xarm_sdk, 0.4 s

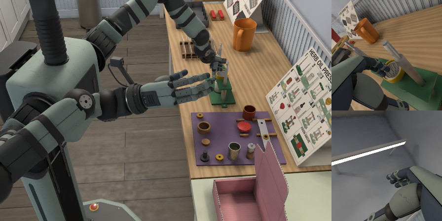R 474 -135 605, 70 70 11, 61 -67 42, 81, tips 13 -10 103, 18 89 104, 3 90 105, -11 90 102. L 445 556 139, 18 -2 -98, -14 -99 -1, 63, tips 13 -2 105, 20 -77 105, 5 -77 105, -8 -34 55. Base. Camera 584 -730 1032, -21 73 -65, 96 27 -1
right.set_servo_cartesian([473.7, -134.8, 604.7, 75.6, -64.1, 147.9])
right.set_gripper_position(850)
right.move_thumb(12.5, -10.3, 103.3)
right.move_index(17.8, 89.0, 104.3)
right.move_middle(3.3, 89.6, 105.3)
right.move_ring(-10.5, 89.9, 102.2)
left.set_servo_cartesian([445.2, 556.5, 139.2, -179.6, -10.3, -7.9])
left.set_gripper_position(664)
left.move_thumb(12.9, -1.5, 104.7)
left.move_index(19.9, -77.2, 105.3)
left.move_middle(5.1, -76.9, 105.3)
left.move_ring(-8.5, -33.6, 55.1)
base.move(0.0, 0.0, 0.0)

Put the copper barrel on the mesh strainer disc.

right.set_servo_cartesian([474.7, -134.8, 604.4, 75.6, -64.2, 147.9])
left.set_servo_cartesian([458.0, 483.8, 124.7, -179.3, -26.6, -4.7])
left.set_gripper_position(703)
left.move_thumb(12.9, 0.2, 104.7)
left.move_index(19.9, -78.9, 105.3)
left.move_middle(5.1, -79.6, 105.3)
left.move_ring(-8.5, -33.6, 55.2)
base.move(0.0, 0.1, 0.0)
